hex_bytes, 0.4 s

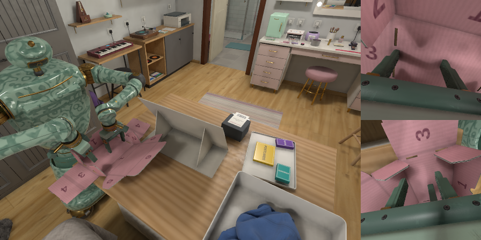R -414 637 552, 10 97 21, -85 -3 52, 56. L -348 712 693, 0 100 0, -53 0 -85, 84. Base. Camera 727, -1 62 78, 100 2 0

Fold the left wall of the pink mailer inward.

8BF5E77B3772AA18150138008008008008008003B6800800800
